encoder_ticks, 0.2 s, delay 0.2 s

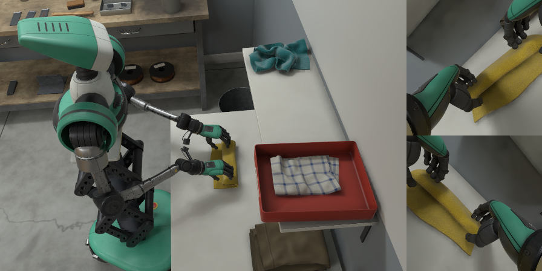R joints -1 19 -31 100 -21 -37 39, 474 -98 821, 36 1 -93, 92 18 36, 42, tips 15 18 125, 21 76 126, 4 75 125, -13 73 122, -28 76 109. L joints 2 16 -33 97 -20 -37 38, 483 70 822, 36 -4 -93, -91 20 -36, 40, tips 15 -19 124, 20 -75 126, 4 -72 125, -13 -71 122, -28 -74 110. Torso joints 366. Base. Camera 393 -1133 2241, 1 67 -74, 100 -7 -6
2031,2260,1701,3185,1813,1623,2491,42,15,18,125,21,76,126,4,75,125,-13,73,122,-28,76,109,2066,2230,1677,3150,1818,1629,2481,40,15,-19,124,20,-75,126,4,-72,125,-13,-71,122,-28,-74,110,366,0,0,2048

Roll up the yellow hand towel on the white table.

2151,2297,1671,3201,2072,1410,2394,44,15,17,125,21,77,126,4,77,125,-13,76,121,-27,78,110,2187,2257,1647,3159,2072,1409,2387,44,15,-17,124,21,-76,125,4,-75,125,-12,-77,121,-27,-78,109,366,0,0,2048
